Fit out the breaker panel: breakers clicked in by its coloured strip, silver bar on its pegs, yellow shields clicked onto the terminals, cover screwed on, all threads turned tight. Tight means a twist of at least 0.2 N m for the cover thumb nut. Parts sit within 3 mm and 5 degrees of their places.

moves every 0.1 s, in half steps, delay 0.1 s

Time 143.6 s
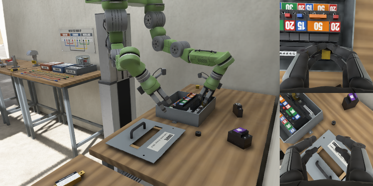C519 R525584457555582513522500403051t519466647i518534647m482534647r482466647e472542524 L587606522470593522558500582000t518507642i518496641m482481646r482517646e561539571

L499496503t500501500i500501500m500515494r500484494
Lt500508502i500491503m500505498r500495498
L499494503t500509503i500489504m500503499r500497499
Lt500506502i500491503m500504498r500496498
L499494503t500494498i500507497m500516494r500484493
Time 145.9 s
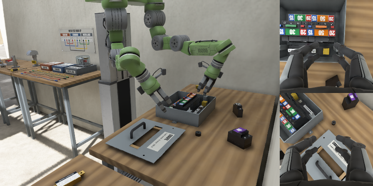C519 R524584458555582513522500403051t519466647i518534647m482534647r482466647e472542524 L587590522470593521558500582038t518527647i518473647m482474647r482526647e560529572

L499478503
hold
hold
hold
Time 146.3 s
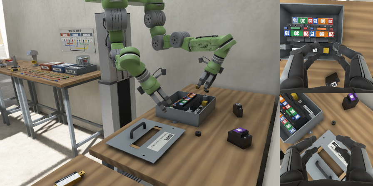C519 R525584457555582513522500403051t519466647i518534647m482534647r482466647e472542524 L587585522470593522558500582036t518526647i518474647m482474647r482526647e561525571

B499500500
B491500500
B478500500
B465500500
B454500500
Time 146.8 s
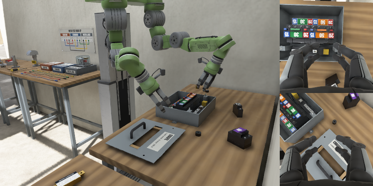C519 R522585459555583513522500403051t519466647i518534647m482534647r482466647e468542527 L585586523469593522558500582036t518526647i518474647m482474647r482526647e557525574

B445500500
B439500500
B438500500
B440500500
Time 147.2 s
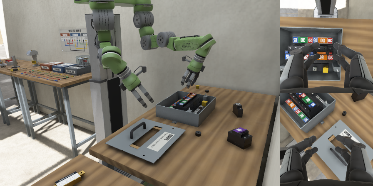C519 R502583474555582512522500403051t519466647i518534647m482534647r482466647e450542541 L564584538470593521558500582036t518526647i518474647m482474647r482526647e538525588

B445500500
B452500500
B461500500
B473500500
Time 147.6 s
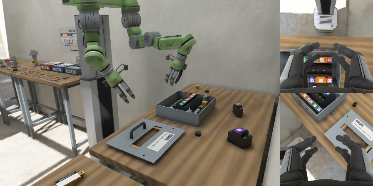C519 R482584488555582513522500403051t519466647i518534647m482534647r482466647e430542554 L544584552470593521558500582036t518526647i518474647m482474647r482526647e519525601

B486500500
hold
hold
hold
